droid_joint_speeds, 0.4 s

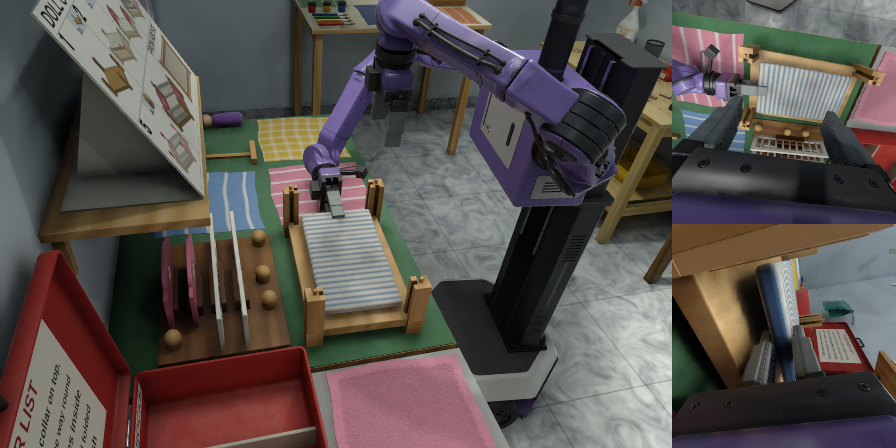R joints 109 -7 23 73 -121 73 108, 529 139 68, -9 99 -14, -1 14 99, 23. L joints 143 41 67 93 84 127 -173, 457 187 328, 1 0 -100, -7 100 0, 94. Torso joints 613. Base. Camera 675 1033 793, -12 -76 -63, -99 12 5

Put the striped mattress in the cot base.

[0.04, -0.02, -0.01, 0.02, 0.01, -0.03, 0.04, 0.65, 0.00, 0.00, 0.00, 0.00, 0.00, 0.00, 0.00, 0.00, 0.000, 0.000, 0.000, 0.000]
